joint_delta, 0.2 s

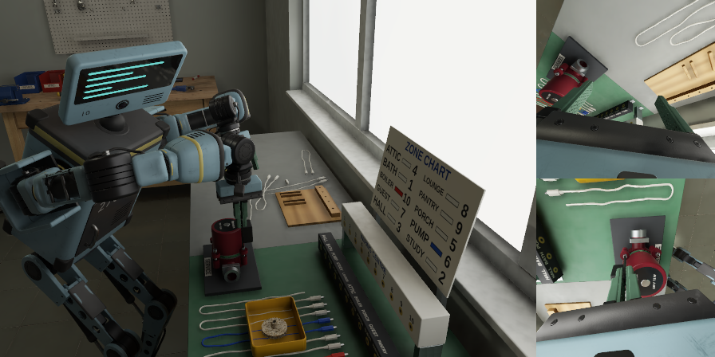R joints 141 16 -103 81 -69 86 113, 551 -58 165, -1 0 -100, -78 -63 1, 4. L joints 127 54 -73 129 91 -92 51, 446 192 199, 32 -15 -94, 42 91 0, 110. Torso joints 346. Base. Camera 997 -986 737, -33 85 -40, 94 35 -4

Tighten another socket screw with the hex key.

R520492466498522474781496 L499500499500499501499500 B500500500
